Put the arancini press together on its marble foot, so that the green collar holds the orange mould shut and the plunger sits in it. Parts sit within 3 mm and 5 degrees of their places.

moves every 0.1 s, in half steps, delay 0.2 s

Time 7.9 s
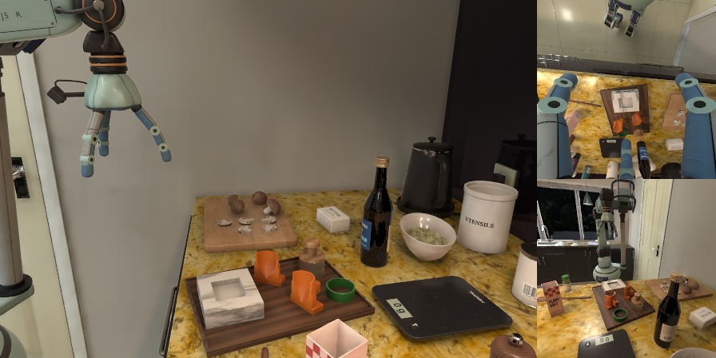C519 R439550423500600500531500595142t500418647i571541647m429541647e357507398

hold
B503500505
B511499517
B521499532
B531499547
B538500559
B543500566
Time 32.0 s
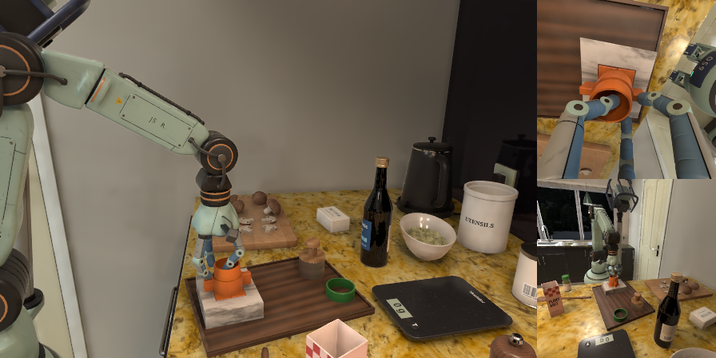C519 R479613432496600502400496505032t500482647i523513647m476514647e410510400

hold
R500490500m500499500
R500476500
R500462500
R506454501500502500500
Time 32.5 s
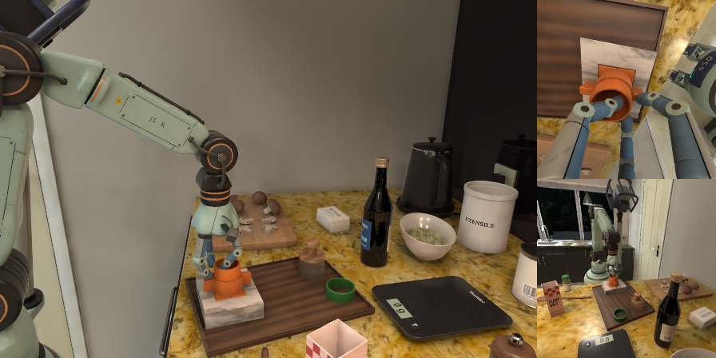C519 R479611432496600502400496505026t500486647i522512647m479513647e408509400

R535460503500506500500
R567474506500510500500
R589490511497514499500
R597504513497514499500
R599518512499514498500
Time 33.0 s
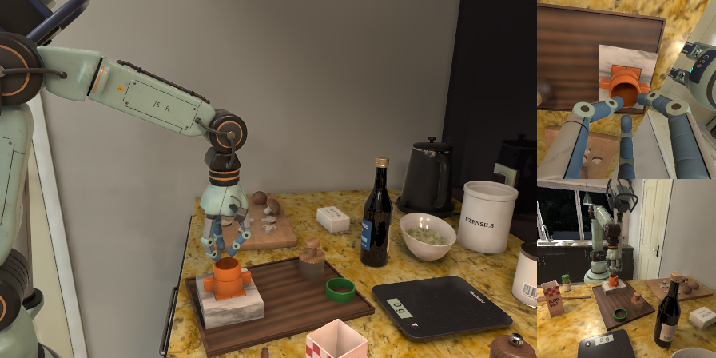C519 R486602432496600502401496510026t500486647i522512647m478512647e412510401

R599526512501514497500
R599532512499516496500
R598538510498516497500
R593540510498514497500
R589538511501514497500
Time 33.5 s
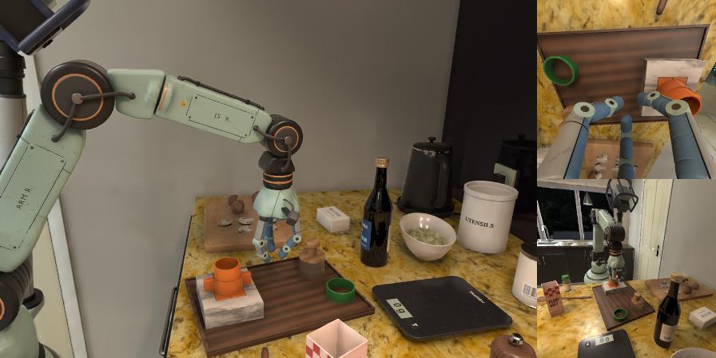C519 R515608436497600500403497525026t500486647i522512647m478512647e439525409

R581536511501514497500
R576534510499512496500
R568534508499510496500
R559532506501510497500
R544524505
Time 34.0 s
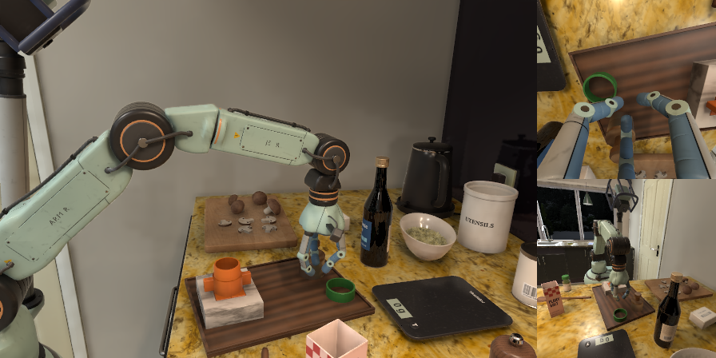C519 R538617438499600500407499536026t500486647i522512647m478512647e457543414

R528516503499504498500
hold
R503502501
R501498502502500499500
hold
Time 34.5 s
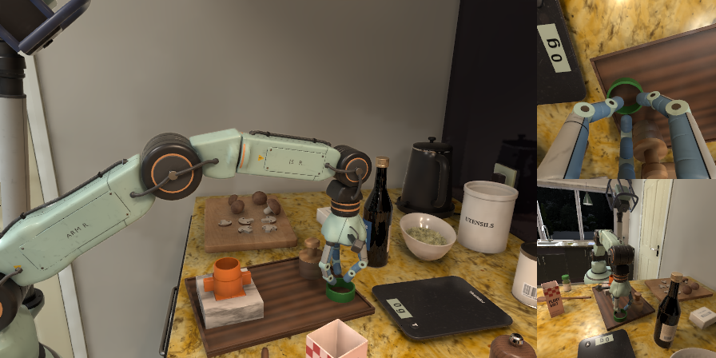C519 R546622439500600499409500541026t500486647i522512647m478512647e463552415

R500500500
Rt500489500
R500504500t500477500i510506500m490506500
R500508500t500472500i520512500m479512500
R502510499t500475500i519511500
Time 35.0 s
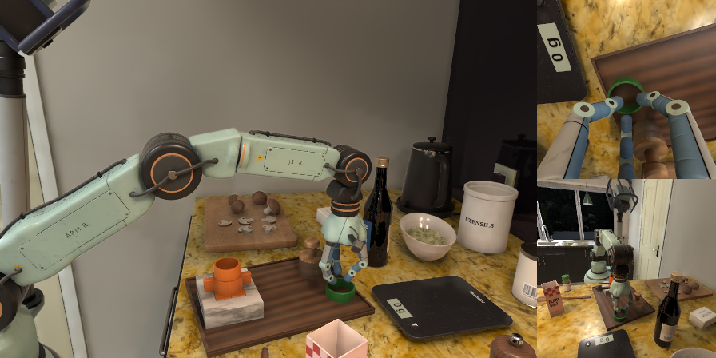C519 R546622439500600500409500541030t500481647i522512647m478512647e463552415

R502512499
R500520500
R500526500
R500526500m499501500
R500522500
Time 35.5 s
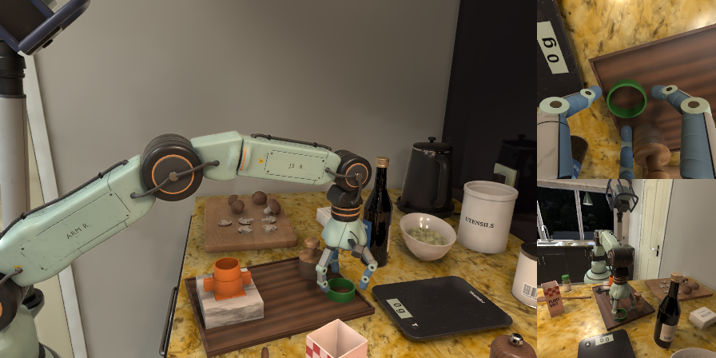C519 R547626439500600500409500541081t500451647i542524647m458524647e463553415

R500514500
hold
hold
Rt500507500i491495500m508495500
Rt500513500i487493500m513492500
Rt500517499m512493500
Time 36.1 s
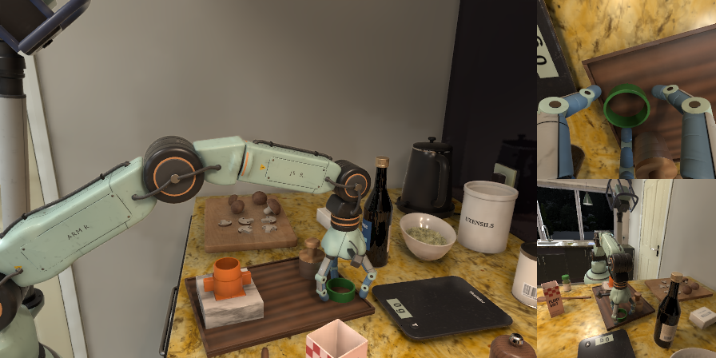C519 R547630439500600500409500541081t500451647i542524647m458524647e464553415

Rt500521497
Rt500520496i493496499m508496499
Rt500519495i490493497m512493497
R500502500t500515495i487488496m515488496
Rt500511495i487485496m513485496
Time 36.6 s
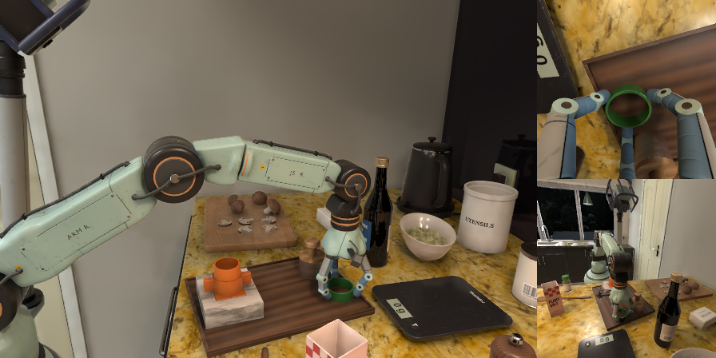C519 R547630439500600500409500541059t500467647i533522648m466522648e464553415

Rt500508495i488483496m512483496
Rt500507495i489482495m511482495
hold
hold
R500490500
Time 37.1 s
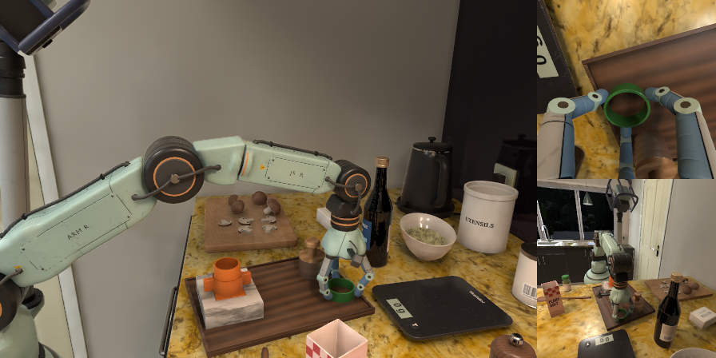C519 R547630439500600500409500541059t500461646i533515647m467516647e464553415

R497476499
R482458498
R461446495
R442436493
R432436492
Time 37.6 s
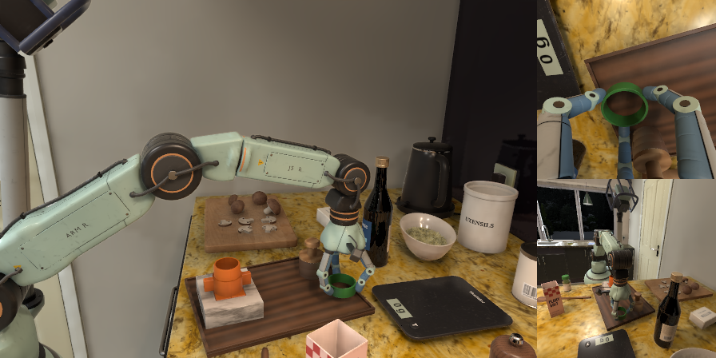C519 R544624439500600500409500541059t500459646i534514647m467514647e459546414

R422442491
R414450490
R407456487499500503500
R403462487
R404470489
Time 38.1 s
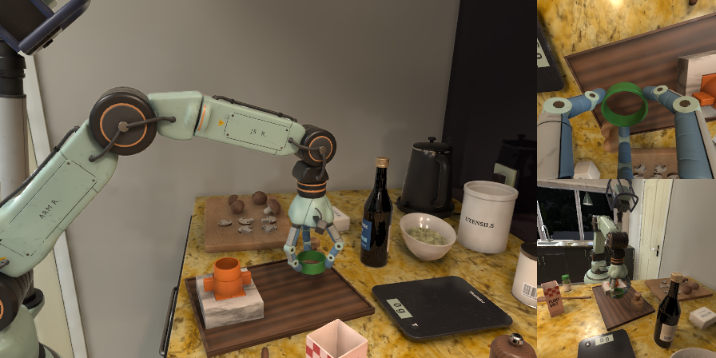C519 R526610437501600500409501541059t500459646i534514647m467514647e444529410

R406476488
R410482487501500502500
R416488489
R424498490
R435506492499500503500
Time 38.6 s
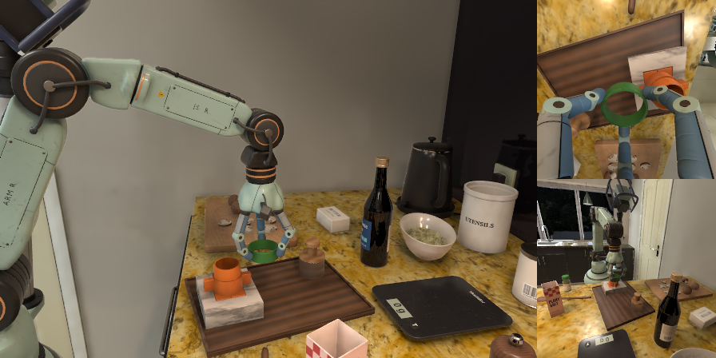C519 R498601433500600501409500541059t500459646i534514647m467514647e418512403

R453508495
R471506495
R484504498
hold
hold
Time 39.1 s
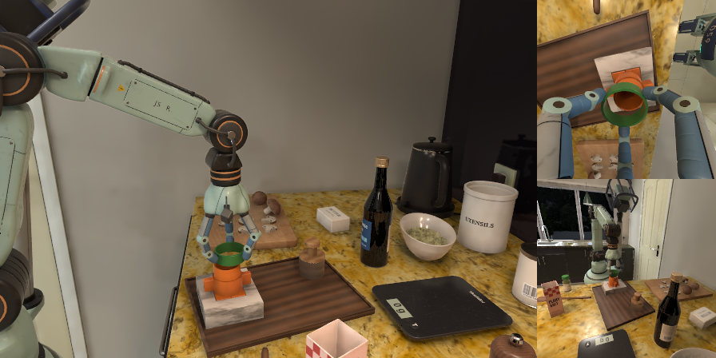C519 R485603431500600500409499541059t500459646i534514647m467514647e409510400

hold
R501502502501500502500
R499506503
R499510503
R498510501
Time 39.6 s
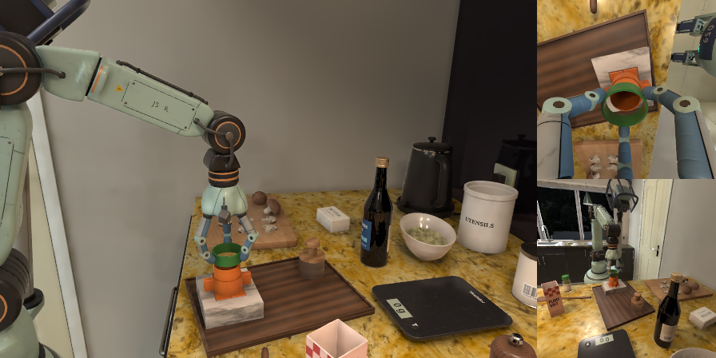C519 R484603432499600501409498541059t500459646i534514647m467514647e409510400

R498510501
R498512501
R500512500
R500512500
R500512500
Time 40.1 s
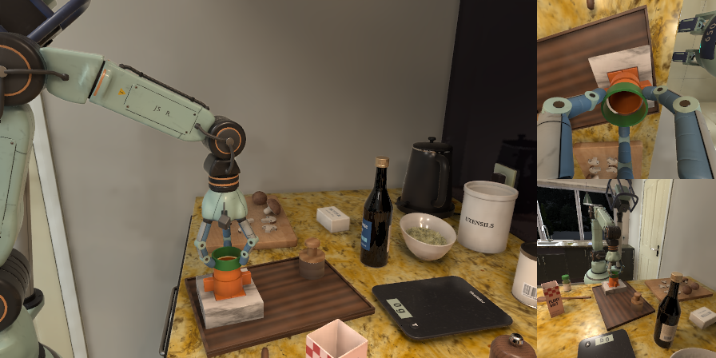C519 R484606432498600501409498541059t500459646i534514647m467514647e410510400

R500512500
R500514500
R502514499
R502516499
R500516500
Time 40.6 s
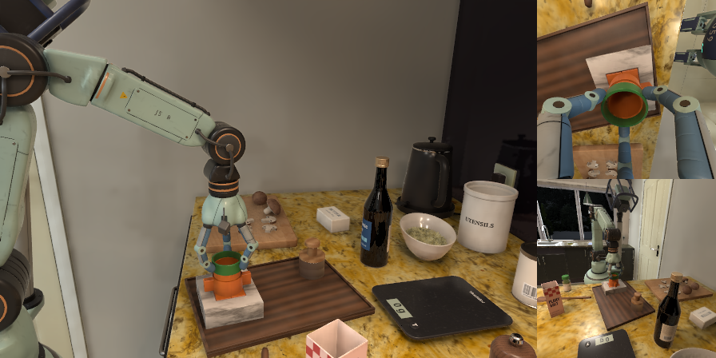C519 R484609432499600501409498541059t500459646i534514647m467514647e411510401

R500516500
R500514500
R500514500
R500514500
R500516500
